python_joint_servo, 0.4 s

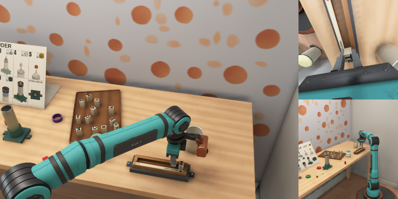R joints 81 4 94 0 82 47, 155 -628 87, 0 0 -100, 78 -62 -1, 22. Camera -550 -185 1118, 69 -33 -65, -44 -90 -1
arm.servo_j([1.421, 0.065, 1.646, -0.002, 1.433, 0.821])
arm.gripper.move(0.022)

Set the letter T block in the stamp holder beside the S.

arm.servo_j([1.422, 0.067, 1.656, -0.004, 1.419, 0.818])
arm.gripper.move(0.000)
